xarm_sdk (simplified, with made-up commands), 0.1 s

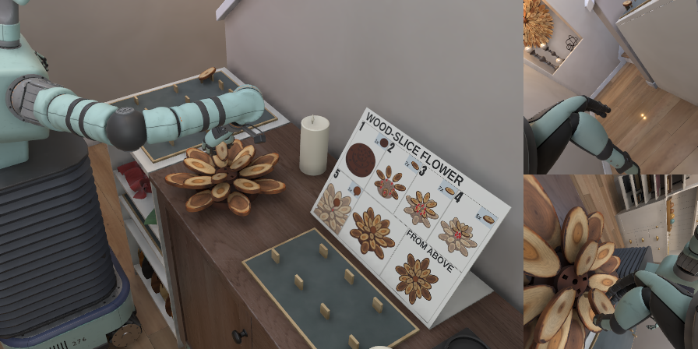R 465 -436 925, 33 45 -83, -94 26 -23, 25, tips 14 18 104, 18 56 105, 4 55 106. L 179 491 809, 0 0 -100, -100 0 0, 81, tips 13 10 103, 18 -89 104, 3 -90 105. Base. Camera -70 -1558 1816, 40 68 -62, 86 -51 -1
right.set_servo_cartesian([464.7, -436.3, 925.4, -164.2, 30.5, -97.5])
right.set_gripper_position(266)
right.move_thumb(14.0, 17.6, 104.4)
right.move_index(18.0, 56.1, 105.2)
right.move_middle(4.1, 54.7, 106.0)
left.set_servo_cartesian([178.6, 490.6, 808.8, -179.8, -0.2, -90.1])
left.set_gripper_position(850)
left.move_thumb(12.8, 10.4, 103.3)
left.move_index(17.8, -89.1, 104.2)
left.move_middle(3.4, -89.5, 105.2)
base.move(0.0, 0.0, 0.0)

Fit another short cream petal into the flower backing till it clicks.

right.set_servo_cartesian([463.9, -435.5, 918.9, -163.5, 30.8, -95.6])
right.set_gripper_position(108)
right.move_thumb(15.8, 46.3, 94.5)
right.move_index(16.5, 38.5, 98.7)
right.move_middle(4.2, 43.4, 101.5)
left.set_servo_cartesian([178.6, 490.7, 808.8, -179.8, -0.2, -90.1])
left.move_thumb(12.7, 10.3, 103.3)
base.move(0.1, -0.1, 0.0)
